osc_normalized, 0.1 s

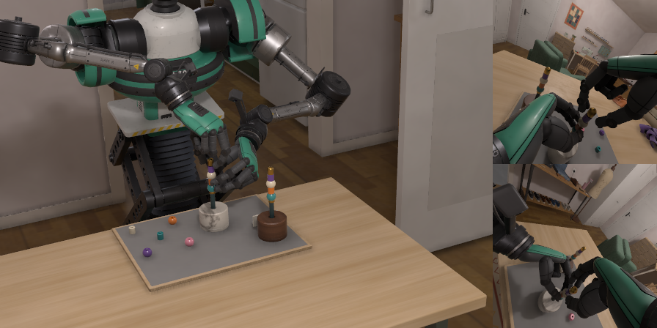R 532 -77 167, 0 -1 -100, 78 63 0, 21, tips 15 29 124, 24 65 125, 6 65 125, -10 41 66, -21 39 59. L 536 -71 114, 15 -89 -42, -99 -17 1, 9, tips 15 -33 124, 24 -56 125, 5 -58 125, -10 -43 56, -22 -42 51. Base. Camera 2057 -626 884, -84 35 -41, 40 91 -4

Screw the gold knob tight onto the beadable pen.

[0.003, 0.002, 0.001, 0.002, 0.001, 0.272, 0.57, 0.000, 0.000, 0.000, 0.000, 0.000, 0.000, 0.000, 0.000, 0.000, 0.000, 0.000, 0.000, 0.000, 0.000, 0.000, 0.000, 0.000, 0.000, 0.000, 0.000, 0.000, 1.00, 0.000, 0.000, 0.000, 0.000, 0.000, 0.000, 0.000, 0.000, 0.000, 0.000, 0.000, 0.000, 0.000, 0.000, 0.000, 0.000, 0.000, 0.000]
